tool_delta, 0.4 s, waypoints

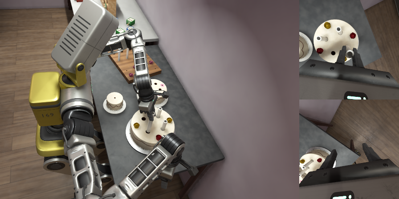R 182 793 330, 13 99 -5, -36 0 -93, 80. L 130 831 630, 32 94 -12, -34 0 -94, 20. Base. Camera 1062, 11 74 66, 99 -14 0

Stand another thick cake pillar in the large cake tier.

R500500500 L485499536500500500492 B500500500
